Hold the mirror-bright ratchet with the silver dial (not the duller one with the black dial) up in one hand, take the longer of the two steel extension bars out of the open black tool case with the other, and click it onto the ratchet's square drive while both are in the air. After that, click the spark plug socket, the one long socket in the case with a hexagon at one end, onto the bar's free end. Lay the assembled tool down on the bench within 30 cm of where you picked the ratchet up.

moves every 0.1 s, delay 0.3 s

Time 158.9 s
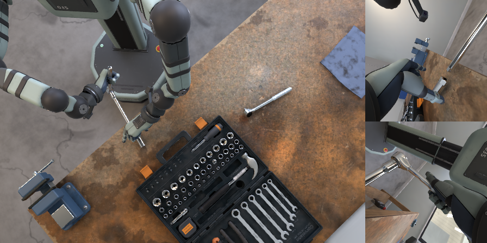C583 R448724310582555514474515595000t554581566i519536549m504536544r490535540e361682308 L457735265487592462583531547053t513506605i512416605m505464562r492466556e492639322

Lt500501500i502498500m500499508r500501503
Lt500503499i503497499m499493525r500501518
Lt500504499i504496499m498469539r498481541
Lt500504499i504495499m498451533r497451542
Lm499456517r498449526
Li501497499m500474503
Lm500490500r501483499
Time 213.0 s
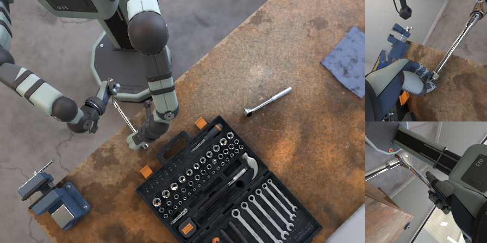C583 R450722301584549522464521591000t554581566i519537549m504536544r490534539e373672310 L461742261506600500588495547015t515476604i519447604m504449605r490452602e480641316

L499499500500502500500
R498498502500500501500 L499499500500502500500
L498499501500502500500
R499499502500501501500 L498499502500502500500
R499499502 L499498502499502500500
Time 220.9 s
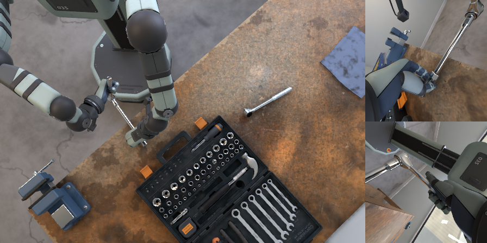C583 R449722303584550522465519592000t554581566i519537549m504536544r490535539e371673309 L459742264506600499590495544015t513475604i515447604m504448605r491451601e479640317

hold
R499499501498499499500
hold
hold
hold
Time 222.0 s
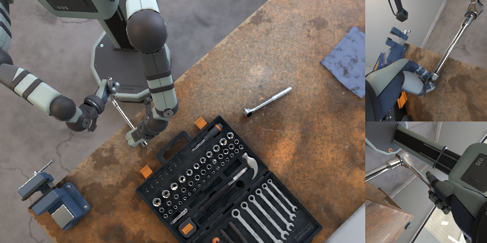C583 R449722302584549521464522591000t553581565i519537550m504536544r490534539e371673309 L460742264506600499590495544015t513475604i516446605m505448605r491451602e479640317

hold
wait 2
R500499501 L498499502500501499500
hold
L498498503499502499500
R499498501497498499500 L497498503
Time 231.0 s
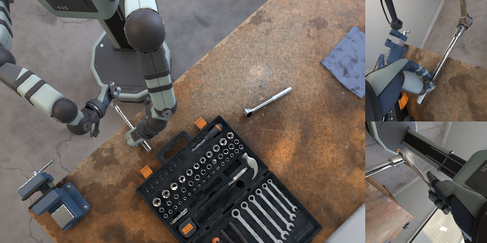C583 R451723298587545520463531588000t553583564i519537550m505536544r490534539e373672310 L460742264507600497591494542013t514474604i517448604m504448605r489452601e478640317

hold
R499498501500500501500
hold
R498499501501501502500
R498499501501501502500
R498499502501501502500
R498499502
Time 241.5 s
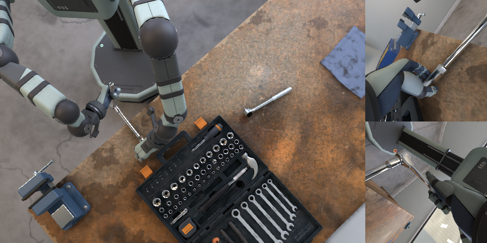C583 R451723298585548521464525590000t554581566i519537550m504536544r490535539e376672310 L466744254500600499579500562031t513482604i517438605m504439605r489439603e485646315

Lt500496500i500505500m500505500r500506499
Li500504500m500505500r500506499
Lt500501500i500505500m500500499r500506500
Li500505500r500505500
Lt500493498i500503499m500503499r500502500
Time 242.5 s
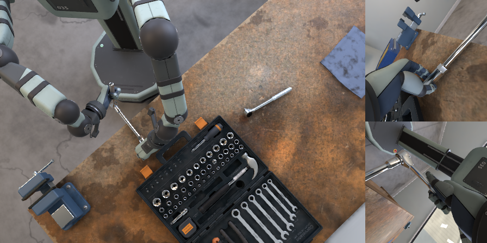C583 R451723298585548521464525590000t554581566i519537550m504536544r490535539e376672310 L467744254500600499579500562016t513476604i518448605m504447605r489453602e485646315

hold
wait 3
L499499501500499500500
hold
Lt503466483i504522490m502513494
hold
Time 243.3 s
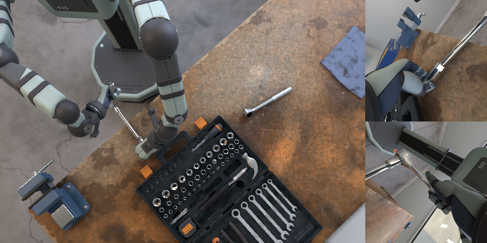C583 R451723298585548521463525590000t554581566i519537550m504536544r490535539e376672310 L467744254500600499579500561014t513474604i513448605m502448605r489453602e485646315

hold
L499498502500501500500
R498497502 L499497502500502500500
L498497502500503500500
R498496502498500500500 L498497502500504500500
L498497502500504500500
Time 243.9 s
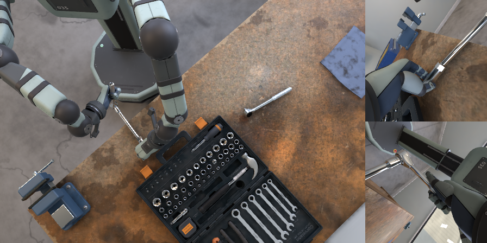C583 R451723298585548521464525590000t554581566i519537550m504536544r490535539e376672310 L467744254500600500579500561014t513474604i514448605m503448605r489453602e486646315

R499497502 L499497502500503500500
R499497502 L499498503500503500500t502466483
R499497502499499499500 L499498503
L498498502500501500500
hold
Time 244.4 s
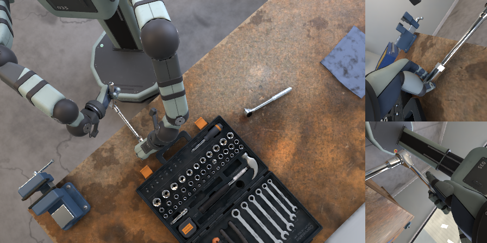C583 R451722298585548521464526589000t554581566i519537550m504536544r490535539e375671310 L466743254500600500583500556014t512474604i514447605m503448605r489453602e486646315

hold
hold
R499498502
R499498502498500500500
hold
hold
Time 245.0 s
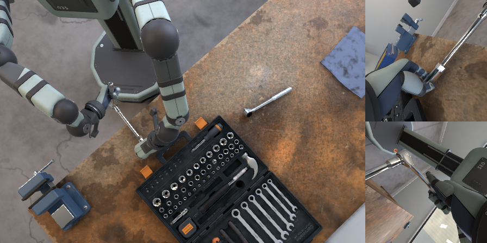C583 R451722298586547521463526589000t554581566i519537550m504536544r490535539e375671310 L466743254500600500584500555014t511474604i514447605m503448605r489453602e486646315

hold
R499499501498499500500 L499499502499499500500
R500498501 L500499503
R500498501498499499500 L500498503500498500500
R499498501497499499500 Lt502467483i503523489m501514493
R499498501 L498498502500498500500
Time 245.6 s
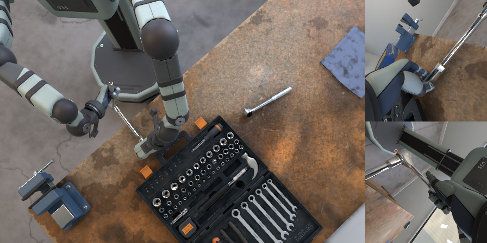C583 R451722297586547521463527589000t553581566i519537550m504536544r490535539e375671310 L466743254500600499583500556014t511474604i514447605m503448605r489453602e486646315

hold
R500498501498499499500 L498499503500499500500i500521491
L499499503
R499499501 Lt504467484i497519492m501515493
Lt505466483i491515494
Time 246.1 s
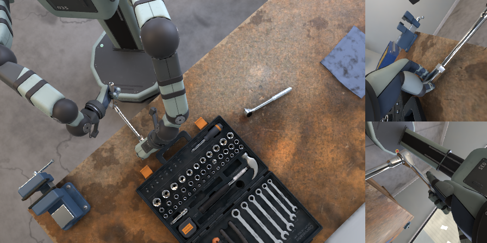C583 R451722297586547521463528589000t553582565i519537550m504536544r490534539e375671310 L467743254500600499581500558014t510474604i517448605m503447605r489453602e486645315

Lt506466483i492516493
Lt505482490i498513494m500507498r500504500
Li499514494
Lt505482490
R499499502499500500500 Lt506480489i501516493m500509497r500502500
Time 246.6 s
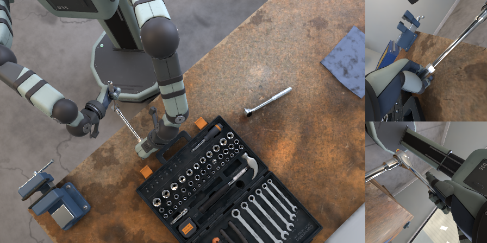C583 R451722297586546520463530588000t553581566i519536549m504536543r490535539e375671310 L467743255500600500581500559000t511459598i518456602m504455602r489453602e486645315

Lt506480488
R499498501499499500500 Lt506479487m500509496r500502500
R500498501498499499500 Lt506478487m501509496
hold
Lm501509496r500501500
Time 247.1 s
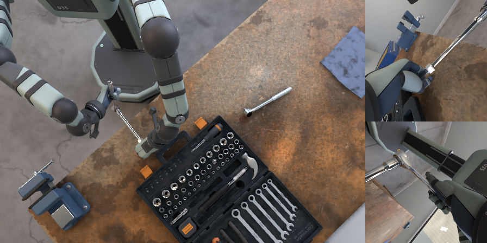C583 R451722297587546520463531588000t554581566i519536549m504536543r490535539e375670310 L467743255500600500581500559000t510459599i517457603m503456604r489457602e486645315

R499498502499499500500 Lt506477486m499511495r500501500
hold
Lr500501500
R499499502 Lt506478486i499514493r500501500
Lr500501500
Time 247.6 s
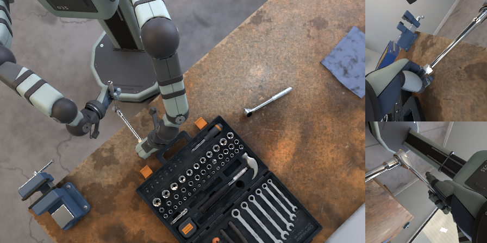C583 R452721297587545520463533587000t553581566i519536549m504536543r490535539e374670310 L467743255500600500581500559000t510458600i517459603m502456604r489459602e486645315

hold
Li498514493r500501500
Lm503509495
L499499502
Lr502506497
hold
Lr501504498
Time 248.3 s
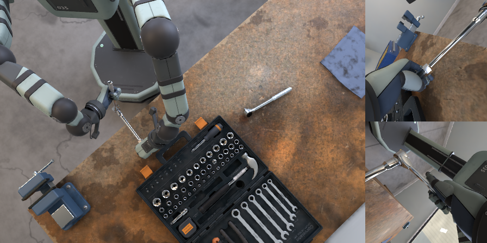C583 R452721297587545520463533587000t553581566i519536549m504536543r490535539e374670310 L467743255500600500581500559000t511455599i518458603m502458604r489460602e486645315

Lt503483489i498513494m501508496r500501500
R499499502500500501500 Lt501492496i499505498m500504498r500499500
R498499503 Lt500501500i501500500m499500500r500499500
R498499503501500501500 Lt499501499i501499500m500499500r500499500
R498499503 Lt499502499m500499500r500499500
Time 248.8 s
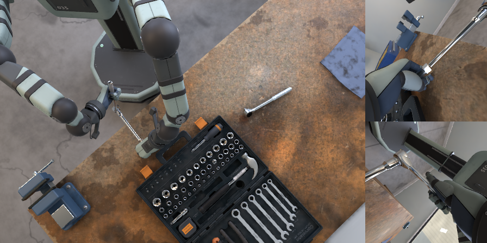C583 R452721297587545520463533587000t553581566i519536549m504536543r490535539e375670310 L467743255500600500581500559000t512456599i518458604m504458605r490464601e486646315

Lt499502499i500499500m500498499r500498500
R498499503 Lt499503500i500498500m500497500r500497500
R498499503500500501500 L499498501t499510502i501493500m500492500r500492501
Lt499521505i500488500m500487501r500486502
Lt500529506i500484501m500486501r500484501
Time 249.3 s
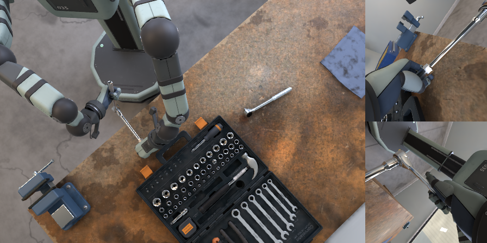C583 R452721297587545520463532587000t554581566i519536549m504536543r490535539e375670310 L467743255500600500581500559000t512457598i520455604m503457604r490462600e486646315

Lt501529503i499485501m500486501r500484501
L499492502t501516502i498488501m500488501r499484500
L499482502i498492500m500490500
L499470503t500500501r500490500
L499460504
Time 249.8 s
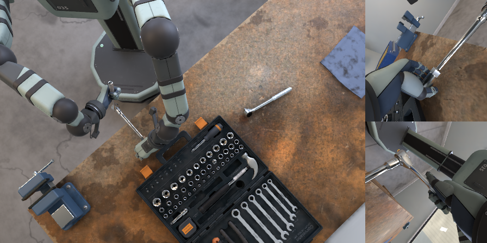C583 R451722297586546521463531587000t553581566i519537549m504536543r490535539e375670310 L467742255500600500581500559043t512491604i519435605m503437605r490440602e486645316

R498498502497500498500 L505455508500503501500r500497500
R498499502495499496500 L512453514500507503500
R498500503492498493500 L518454519500510506500
R498501503489497490500 L521455522500512507500
R496501502487497488500 L522455524500512507500
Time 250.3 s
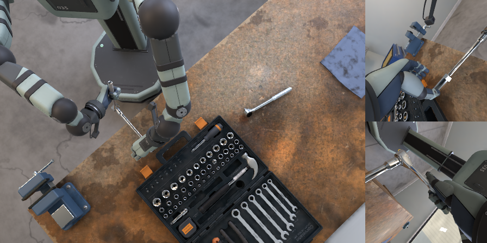C583 R451722297588544520463534586000t553581566i519537549m504536543r490535539e373671310 L469722257498600499584502555048t512491605i518430605m503431605r490430602e488634325

R496501502486497487500 L520455523500512506500
R496501503485497486500 L513455522500513507500
R496501503486497486500 L506456519500513507500
R496501502486496486500 L496459515500512507500
R497501502486496487500 L487464510500512507500
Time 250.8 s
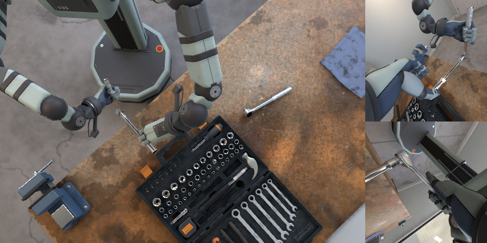C583 R451723298594528517469559575000t553581566i519537549m504536543r490535539e360676308 L479699269485599501593514535048t512491605i518430605m503431605r489430602e502631338

R497502502486497487500 L480470507500511506500
R497502501486497486500 L478475504500509505500
R497501501486496486500 L476478503500507505500
R497501502485496486500 L475481503500507505500
R497502503486497486500 L476482503500507504500
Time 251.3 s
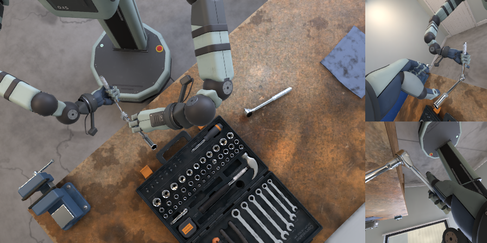C583 R450724298598508519482580557000t553581566i519537550m504536543r490535539e349682308 L473681273475597505596524516048t512491605i518430605m503431605r489430602e510635340

R497502502486497486500 L476482502500507504500
R497501501486497487500 L478484501499506504500
R498501501485497486500 L482487501499505503500
R498502502486497486500 L489492502500503502500
R498503502486496486500
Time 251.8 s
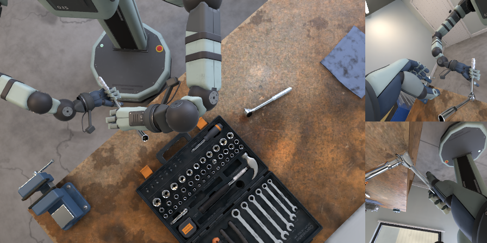C583 R449724298596490526501594535000t553581566i519537549m504536543r490535539e342687310 L460672273469595508595531504048t512491605i518430605m503431605r489430602e510639336

R499511502488497489500
R499521502490498491500
R499524502494499495500
R499519501
R499511502
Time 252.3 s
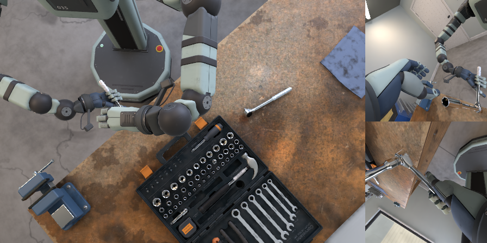C583 R448730299591476535520597516000t553581566i519537549m504536543r490535539e339694311 L458670273467594509594533501048t512491605i518430605m503431605r489430602e509640334

hold
hold
hold
hold
R499499501
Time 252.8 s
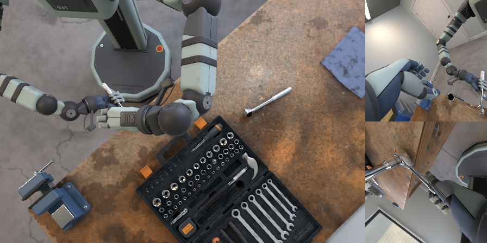C583 R448735299590475536521597514000t553581566i519536549m504536543r490535539e340698312 L458670273467594509594533501048t512491605i518430605m503431605r489430602e509640334

hold
L498499503
hold
hold
hold
Lt502499500i500498500
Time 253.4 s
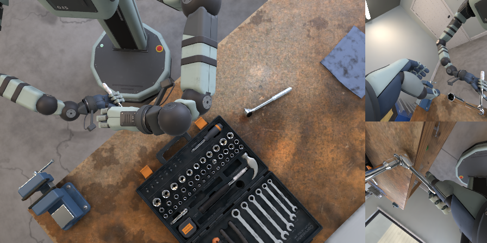C583 R448735299590475536521597514000t553581566i519536549m504536543r490535539e340698312 L458670273467594509594533501048t512491605i518430605m503431605r489430602e509640334

Lt521488499i501487499m500493501r500498500
Lt541469490i502470492m500477501r499488500
Lt544450476i503462484m501460494r498468495
Lt522441464i504466480m501455484r496456484
Lt492448465i503478484m501468484
Lt485468477r498481485
Lt495490491i500498498r499493493
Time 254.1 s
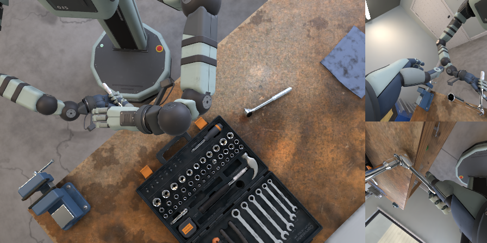C583 R448735299590475536521597514000t553581566i519536549m504536543r490535539e340698312 L458670273467594509594533501041t563445584i521391592m503392601r487399598e509640334

Lt500504503i495514512m499511508r500501500
Lt497517511i492540524m499549515r501526515
Lt486527511i493566521m501579492r504568509
Lt476535503i497564509m502570464r506579475
Lt474531495i499538500m499537462r505555459
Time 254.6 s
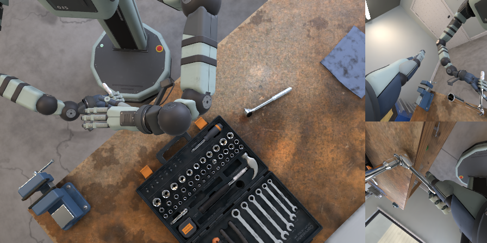C583 R448735299590475536521597514000t553581566i519536549m504536543r490535539e340698312 L458670273467594509594533501019t551418566i519389591m503383596r485383586e509640334

Lt481522494i500515497m500511479
Lt490509496m501502492
Lt495503496m501501495r500501495
R499499501499500499500 L498502503t498502498i500503499r500500496
R499500502498500498500 L498509504
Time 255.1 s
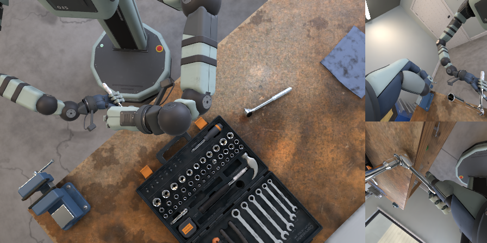C583 R448735299590475536521597514000t553581566i519536549m504536543r490535539e340698312 L458670273467594509594533501000t520461570i514457605m505463566r492467560e509640334

R498501502498500497500 L497517506
R498502502497500496500 L497522507t499501500
R498502502497500496500 L497523508
R498501502497500497500 L497520507
R498501502498500498500 L497515505
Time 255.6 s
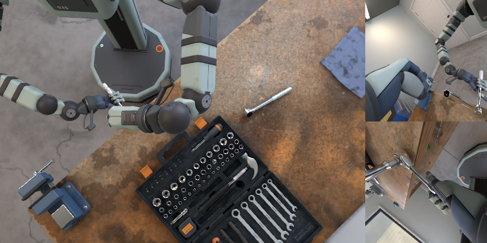C583 R448736299589473536524596512000t553581566i519536549m504536543r490535539e340699312 L457675274467594509594533501000t518463568i514460605m505464563r492467556e509639335

L498507503
R499499501499500499500 L499502503500500499500
hold
hold
hold
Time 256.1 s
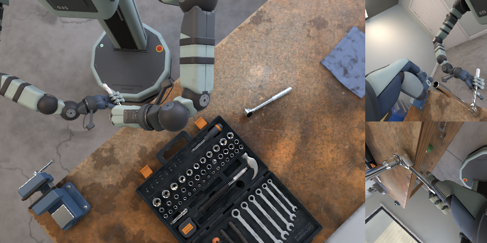C583 R447737299588470537528595510000t554581566i519536549m504536543r490535539e339701313 L457683276467594509594533501000t517463568i514460605m505464563r492467556e507637336

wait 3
L498501500
L497503499
L497504499
L497504499
L497504500
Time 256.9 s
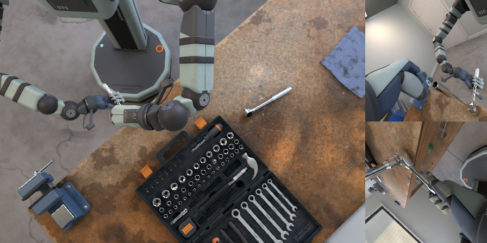C583 R447737299588470537529595510000t554581566i519536549m504536543r490535539e339701313 L457684276467594509595533501000t517463568i514460605m505464563r492467556e507637335

L498504501
L498504501
L499504501
L499503502
L499503502
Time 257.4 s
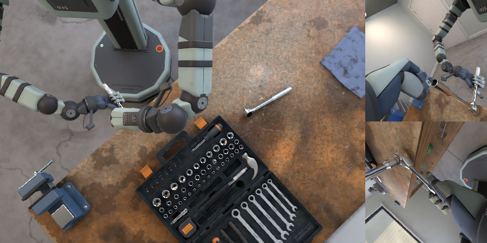C583 R447737299588470537529595510000t554581566i519536549m504536543r490535539e339701313 L456686275467594509594533501000t517463568i514460605m505464563r492467556e506637334

L498503502
L498504501
L499503502
L499503502
L499502502
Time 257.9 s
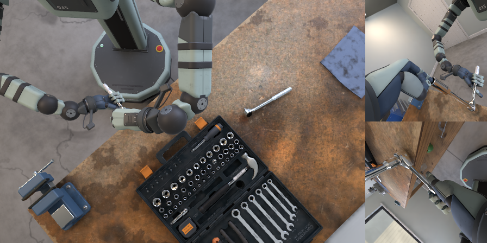C583 R447737299588470537529595510000t554581566i519536549m504536543r490535539e339701313 L456688275467594509594533501000t517463568i514460605m505464563r492467556e506637333

hold
L499500501
hold
hold
L499493502
